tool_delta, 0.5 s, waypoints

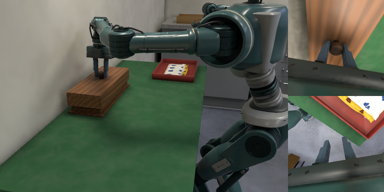R 338 350 1460, -1 100 0, -55 0 83, 31. L -185 379 1110, -3 99 -13, 97 0 -25, 31. Base. Camera 490, 0 40 92, 100 0 0

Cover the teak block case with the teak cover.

R499500500 L501501506500500500469 B500500500
